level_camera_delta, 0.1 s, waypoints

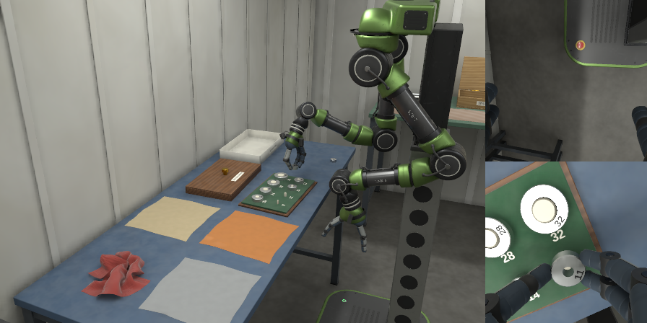R 212 741 1776, 2 100 4, 74 -4 67, 25, tips 0 -21 145, 12 21 146, -12 21 146. L 361 886 1410, -15 98 14, 86 20 -46, 126, tips 0 75 145, 12 -74 147, -12 -74 147. Base. Camera 1690, 0 38 93, 100 1 0

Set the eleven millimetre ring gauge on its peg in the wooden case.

R475499426499491500486t500510497i500490497m500490497 L500500500 B500500500
